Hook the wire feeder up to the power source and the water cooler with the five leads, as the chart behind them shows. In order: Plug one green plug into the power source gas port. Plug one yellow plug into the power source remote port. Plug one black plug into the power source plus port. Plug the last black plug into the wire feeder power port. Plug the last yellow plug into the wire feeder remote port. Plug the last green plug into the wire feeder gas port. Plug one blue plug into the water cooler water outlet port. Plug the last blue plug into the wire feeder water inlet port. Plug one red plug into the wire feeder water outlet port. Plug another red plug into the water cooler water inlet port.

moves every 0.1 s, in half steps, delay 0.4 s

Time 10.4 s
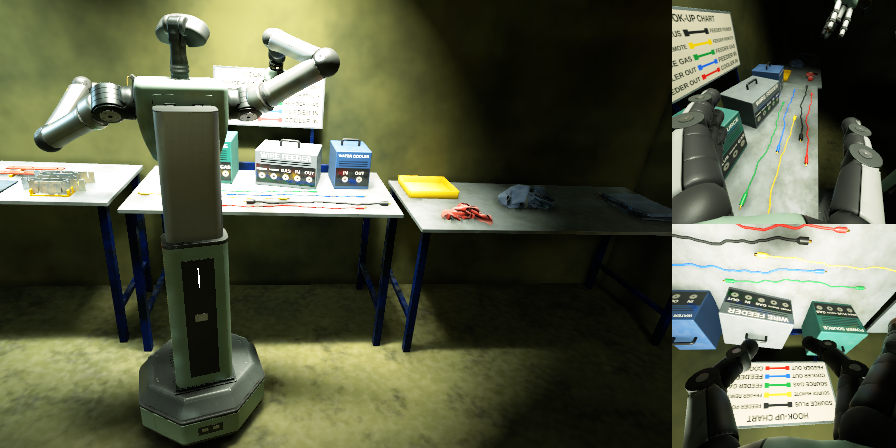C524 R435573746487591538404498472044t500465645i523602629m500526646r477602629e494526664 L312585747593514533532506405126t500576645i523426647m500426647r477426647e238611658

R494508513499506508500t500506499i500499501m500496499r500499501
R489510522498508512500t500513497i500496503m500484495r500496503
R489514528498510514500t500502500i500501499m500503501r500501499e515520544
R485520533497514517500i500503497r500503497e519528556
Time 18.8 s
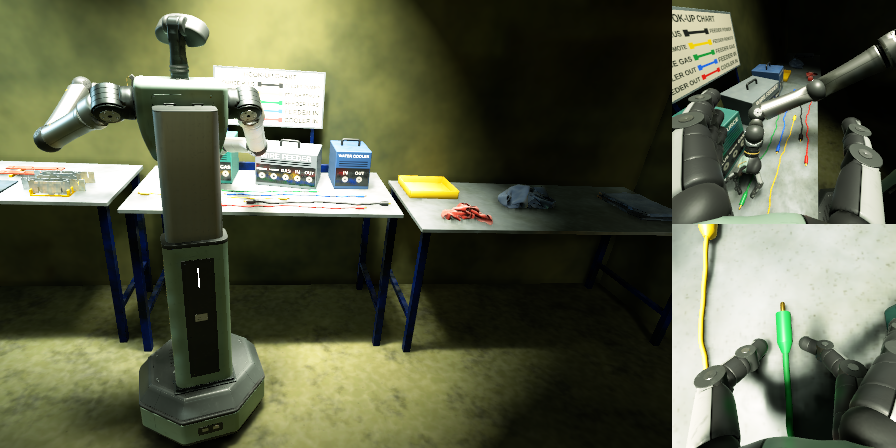C524 R319697786437577490487501599034t500473645i523603629m500524646r477603629e419626744 L311585747593514533532506405126t500576645i523426647m500426647r477426647e238611658

R502500498t500506500m500495500
R502502498t500506500m500495500
Rt500506500m500495500
R502504498t500506500m500495500
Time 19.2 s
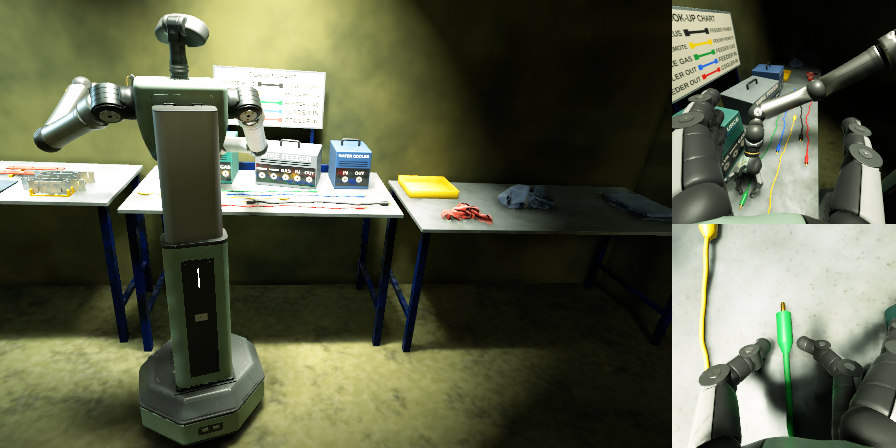C524 R319697786437577490487502599025t500477645i523603629m500520647r477603629e419627744 L311585747593514533532506405126t500576645i523426647m500426647r477426647e238611658

R502504500t500506500m500495500
Rt500507500m500499500
Rt500511495i500498502m500485493r500498502
Rt500521489i500494505m500470483r500494505
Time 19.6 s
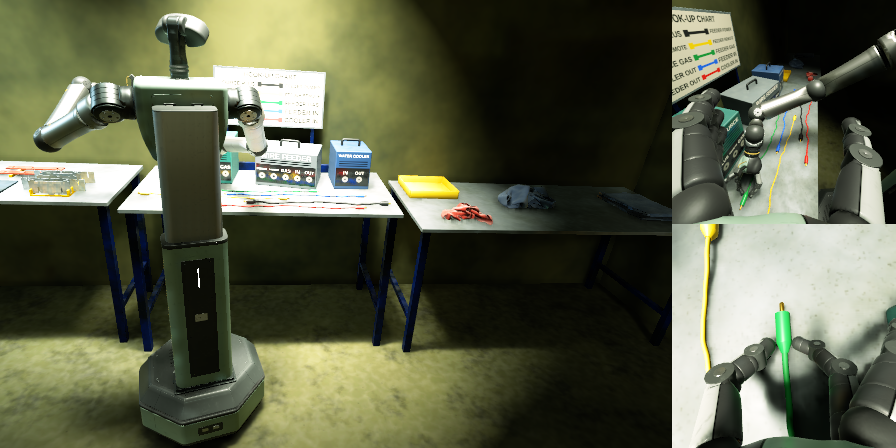C524 R319697786437577490487502599016t500482646i523603629m500516647r477603629e419627744 L311584747593514533532506406126t500576645i523426647m500426647r477426647e238611657

Rt500528484m500460474
R502502500t500526485i500494505r500494505
R502494498i500494505r500494505
R501484496i500493505r500494505
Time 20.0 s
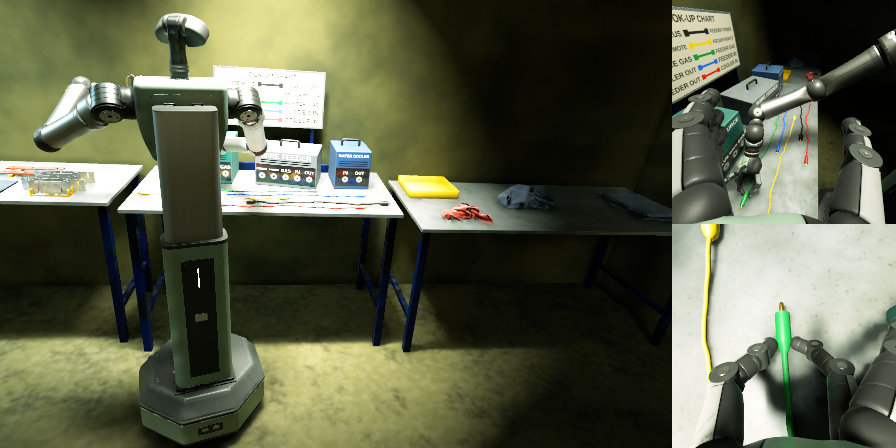C524 R319697786437577490487502599010t500485645i523601631m500513646r477602630e419626744 L311585747593514533532506405126t500576645i523426647m500426647r477426647e238611658

R501466496i500493505r500494505
R502454498t500523488i500493504m500464478r500494505
R502466500t500517492i500493504m500472485r500493505
Rt500511495i500493504m500480491r500493504
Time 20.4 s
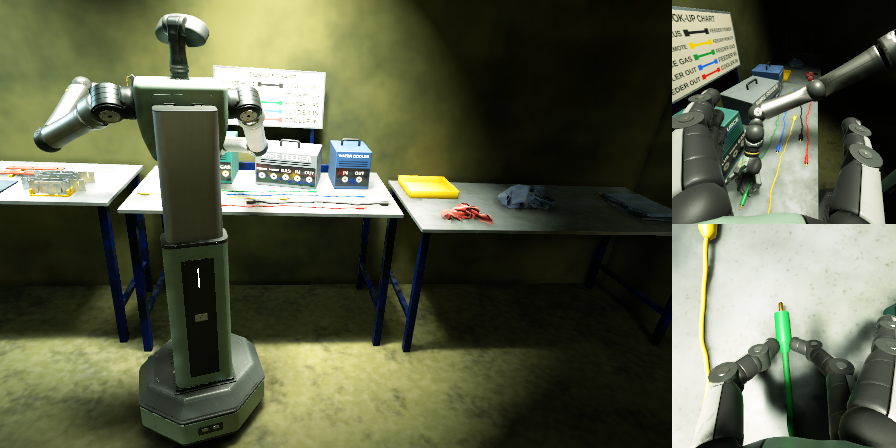C524 R319696786437577490487502599009t500487644i523595636m500513646r477598633e419627744 L311585747593514533532506405126t500576645i523426647m500426647r477426647e238611658

Ri500493504m500481492r500495503
Rr500495503
R508498497500502500500t500512495r500494503
R534496494500512500500
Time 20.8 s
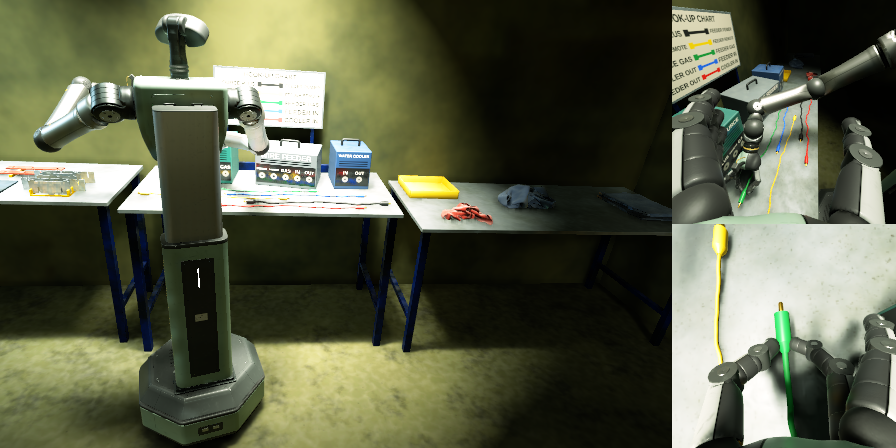C524 R319690786437577490487502599009t500486644i523585642m500513646r477589640e421625745 L311585747593514533532506406126t500576645i523426647m500426647r477426647e238611657

R563498491500524500500
R579498489500528500500r500497501e591522464
R579498489500528500500r500497501
R578498491500528500500
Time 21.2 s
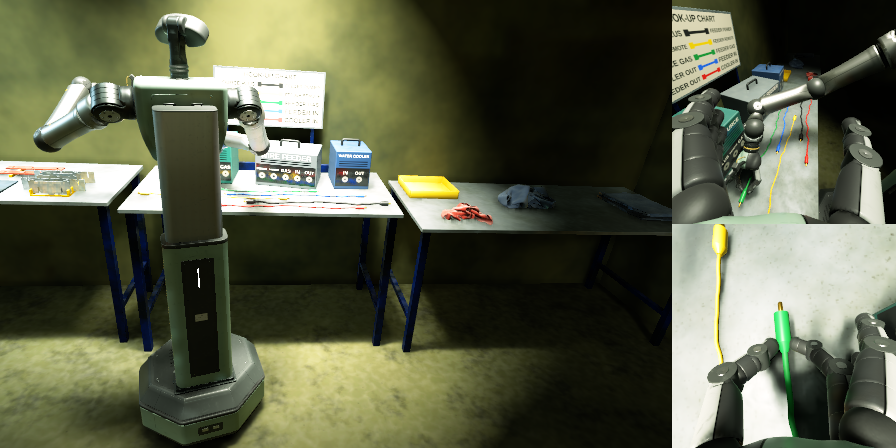C524 R320690786437577491488502599010t500486644i523580645m500513646r477583643e421626745 L311585747593514533532506405126t500576645i523426647m500426647r477426647e238611657

R576500491500528500500
R576500491500528500500
R571498490500526500500
R543498493500516502500
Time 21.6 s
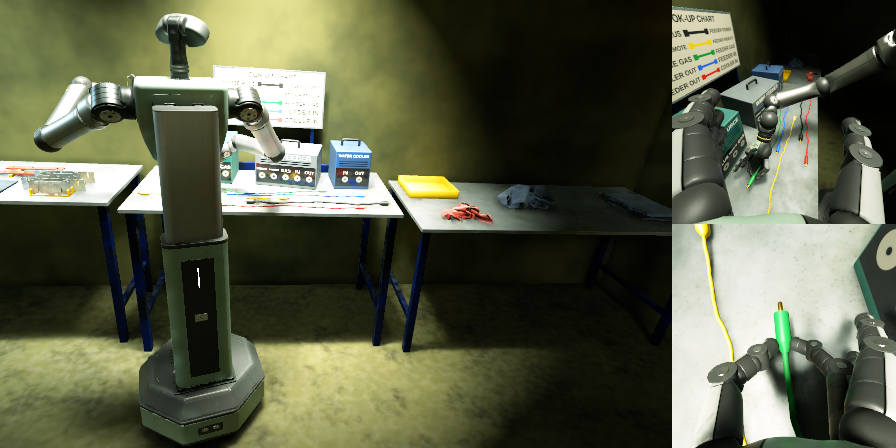C524 R338690784437578506512502599010t500486644i523580645m500513646r477579645e444631735 L312584747593514533532506405126t500576645i523426647m500426647r477426647e238611657

R514498498
hold
hold
hold
